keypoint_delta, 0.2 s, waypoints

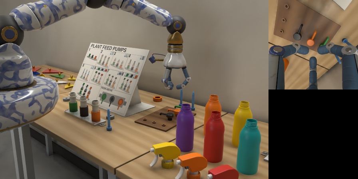R 156 314 1138, -1 100 0, 69 1 72, 22, tips 0 -19 133, 17 9 133, -16 9 133. Base. Camera 435, 0 27 96, 100 1 0

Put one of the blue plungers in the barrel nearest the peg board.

R540509522498501499506500504t500500500i500500500m499500500 B500500500
